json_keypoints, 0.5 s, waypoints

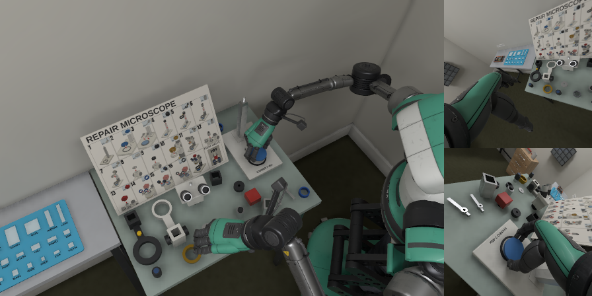R 529 -150 45, 1 -1 -100, 51 86 0, 51, tips 15 10 124, 23 76 125, 6 76 125, -10 42 56, -22 42 51. L 540 296 341, 0 0 -100, -100 0 0, 96, tips 15 12 123, 21 -106 124, 4 -106 125, -13 -107 122, -28 -104 102. Base. Camera 486 607 1229, 12 -53 -84, -97 -25 2
{"right": {"points": [528.6, -149.2, 164.6, 511.2, -180.6, 44.7, 547.2, -119.3, 44.6], "thumb": [14.8, 9.9, 124.3], "index": [23.2, 76.0, 125.3], "middle": [6.2, 76.1, 125.2], "ring": [-9.9, 42.0, 56.1], "little": [-21.7, 41.6, 51.4]}, "left": {"points": [540.3, 296.1, 460.9, 482.2, 296.0, 340.9, 598.2, 296.0, 340.9], "thumb": [15.1, 12.0, 123.1], "index": [21.1, -105.7, 124.2], "middle": [4.0, -106.2, 125.3], "ring": [-12.5, -106.9, 121.5], "little": [-28.1, -104.4, 102.2]}, "base": [0.0, 0.0, 0.000]}

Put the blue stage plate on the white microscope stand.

{"right": {"points": [531.1, -145.8, 155.9, 518.7, -169.5, 35.6, 547.2, -120.9, 36.3], "thumb": [15.1, 20.3, 123.6], "index": [22.6, 71.1, 124.6], "middle": [6.1, 71.5, 124.1], "ring": [-10.0, 42.2, 55.8], "little": [-21.0, 40.7, 52.2]}, "left": {"points": [540.2, 295.9, 461.0, 482.2, 295.9, 341.0, 598.2, 295.9, 341.0]}}
